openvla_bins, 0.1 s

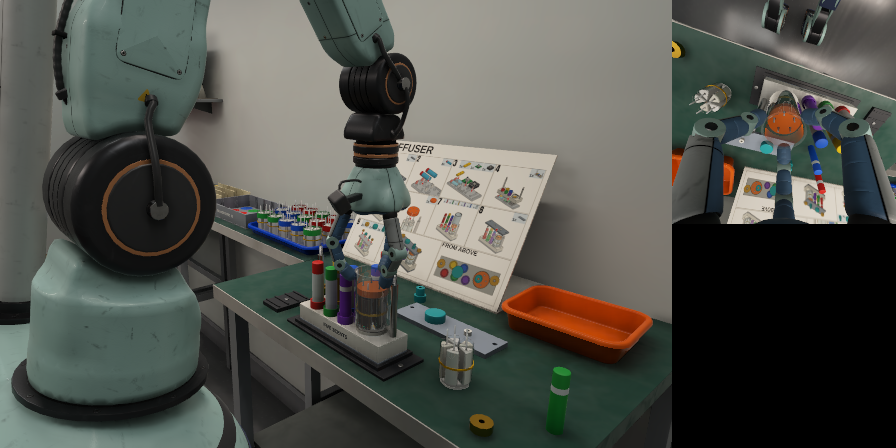R 52 66 670, 0 97 26, -46 -23 86, 47, tips 0 -31 146, 27 15 146, -28 16 146. Base. Camera 360, 0 -97 -25

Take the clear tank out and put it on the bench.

128 111 124 128 128 128 58 128 128 128 128 128 128 128 128 128 128 128 128
